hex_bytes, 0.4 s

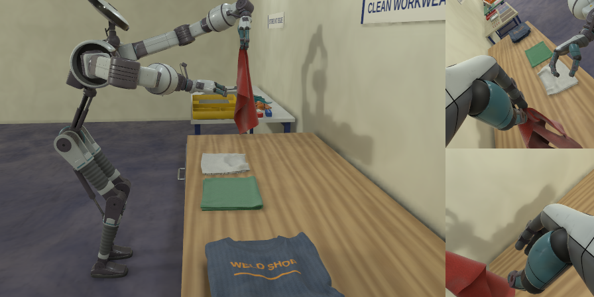R -20 298 2036, 56 37 74, 79 1 -61, 42, tips 22 27 153, 30 89 155, 6 89 154. L 116 76 2242, 0 100 -3, -7 3 100, 0, tips 20 -49 154, 30 -69 155, 6 -67 156. Base. Camera 1417, 0 29 96, 100 0 0

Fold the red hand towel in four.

8118078297D9801810B6F80282A8008007C18008007D87F87F57EF7FD81A7F9739FFF800800800800800800800800800800800800
